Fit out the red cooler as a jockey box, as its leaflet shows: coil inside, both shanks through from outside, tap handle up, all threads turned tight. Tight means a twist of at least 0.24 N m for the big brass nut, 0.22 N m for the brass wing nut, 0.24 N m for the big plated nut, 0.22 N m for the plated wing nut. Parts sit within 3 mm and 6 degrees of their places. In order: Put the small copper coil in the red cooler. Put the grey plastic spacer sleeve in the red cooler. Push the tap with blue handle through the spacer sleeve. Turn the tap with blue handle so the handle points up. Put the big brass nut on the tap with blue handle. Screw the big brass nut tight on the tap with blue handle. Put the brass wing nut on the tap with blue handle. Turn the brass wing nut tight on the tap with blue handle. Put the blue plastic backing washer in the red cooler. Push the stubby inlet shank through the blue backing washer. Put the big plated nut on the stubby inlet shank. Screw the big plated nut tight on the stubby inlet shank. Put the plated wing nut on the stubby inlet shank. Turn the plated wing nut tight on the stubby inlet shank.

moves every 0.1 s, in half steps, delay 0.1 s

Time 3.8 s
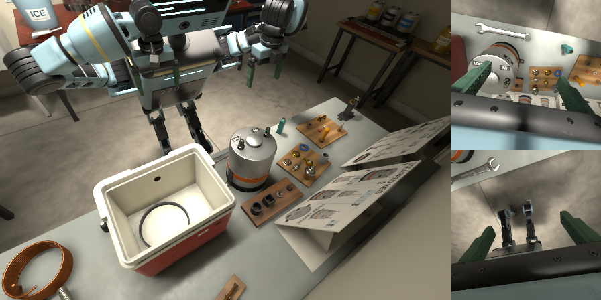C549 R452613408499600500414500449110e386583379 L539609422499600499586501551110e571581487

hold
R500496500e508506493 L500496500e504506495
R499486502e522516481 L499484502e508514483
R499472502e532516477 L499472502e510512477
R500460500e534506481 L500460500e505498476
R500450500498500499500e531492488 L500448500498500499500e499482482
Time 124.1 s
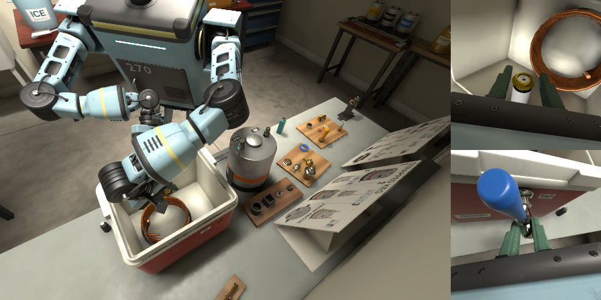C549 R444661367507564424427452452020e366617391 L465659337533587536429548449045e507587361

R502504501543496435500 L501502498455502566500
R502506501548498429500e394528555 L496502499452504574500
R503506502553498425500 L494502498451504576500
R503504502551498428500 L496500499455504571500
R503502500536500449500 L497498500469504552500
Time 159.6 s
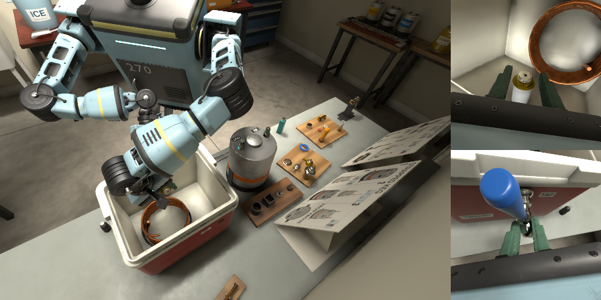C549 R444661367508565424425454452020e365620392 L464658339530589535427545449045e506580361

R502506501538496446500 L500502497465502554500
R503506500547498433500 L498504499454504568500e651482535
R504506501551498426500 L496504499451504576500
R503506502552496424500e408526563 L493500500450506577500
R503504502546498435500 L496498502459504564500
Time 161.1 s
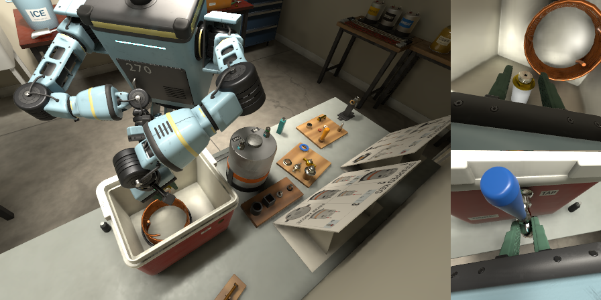C549 R445661367514568428422463450020e361620393 L464659339523593530424536446045e511578362

R497502498494500511500 L500500500506500489500
hold
R498502499500502500500
L498500499
hold
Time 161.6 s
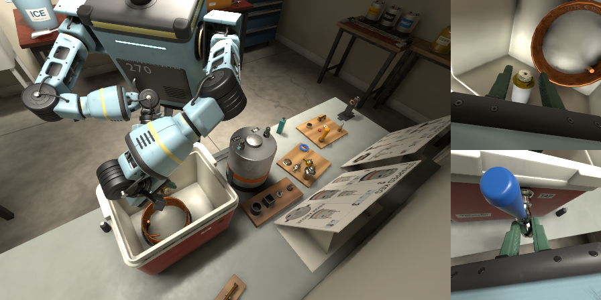C549 R445661367507564423427451453020e366619392 L464658339533587537429548449045e503581361

hold
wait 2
R498504499516500475500 L501502498484502525475e556474505
R498506499536498449500 L500504497467504550500
R500508500546496435500e395522544 L500502497457504565500
R503508500551498428500e395526554 L497504498452504571500
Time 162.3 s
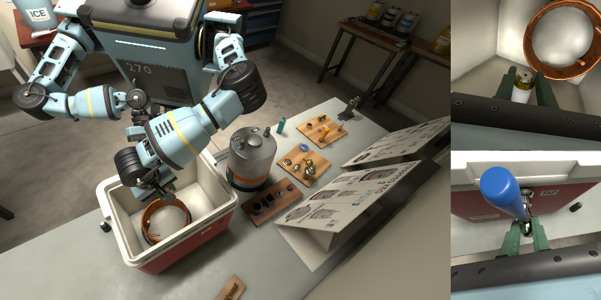C549 R444661367525572435419478445020e357621395 L464659339511597521419521445032e515577362

R503508502553498425500e406528562 L496504499451504576500
R503508502551498428500e420526560 L494502501455504574500
R503506502537500448500 L496500502469504552500
R503506502518500476500 L498500503488502523513
R503506502493502512500 L499502502511500486500
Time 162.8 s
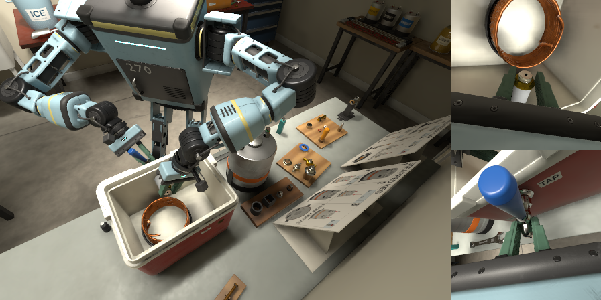C549 R444661367566565463427544448020e335626408 L463658338456589484425454452033e551581376

R503508502472504544500 L503502500532496454500
R502508501459504564500 L503500500543496435500
R500508500455504571500 L503500500548496429500
R500508500455504571500e600472443 L503500500548496429500e342494451
R498506499457504568500 L503498502546498432500
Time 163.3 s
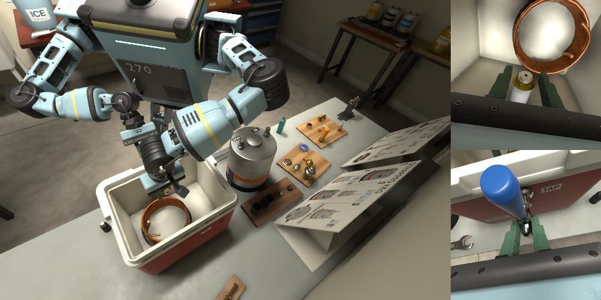C549 R445661367531573439417489445020e348623399 L464659338501599515418510444045e530576366

R497504498466502552500 L500496503534498448500
R497504498482500531500 L499498502521498468475
R497504498505500496500 L500500500496500502500
R498506499526498465500 L500504500475502536500e584470511
R500508500542498441500 L500504497460504560500
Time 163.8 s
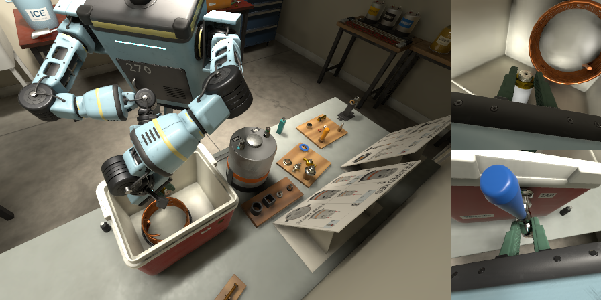C549 R444661367514568428423462449020e363619393 L464658339525592530424538447028e507579361

R502510501550498430500e397528551 L497504498453504570500
R502510501553498425500e401526559 L497504498449504574500
R503508502555498426500e416526562 L497504498452506574500
R503508502543498442500e444522548 L497502500464506558490
R503508502524500465500e472514527 L497500500479504534517
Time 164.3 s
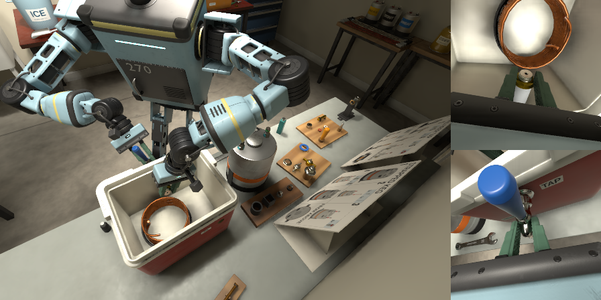C549 R444661367561568460424536446020e338625406 L463658338463592489422463449028e545577373

R503508502505502494500e498508506 L497502500502500497500
R503508502492502514500 L500502500525498464500
R503508502484502528500 L501500498540498440500
R502508501478502536500 L504500501547496430500
R502508501478502536500 L503498502548496429500
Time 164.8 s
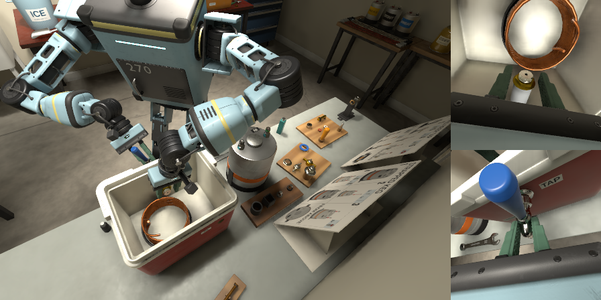C549 R444660367557570456422530446020e337626407 L463659338485599504417490445045e539576370

R500508500479502534500 L503498502547496430500e340512460
R500508500483502530500 L502498501538498443500
R500508500490502520500 L499498502525498464500
R500508500494500511500 L502498501512498481500
L501500498503500492500
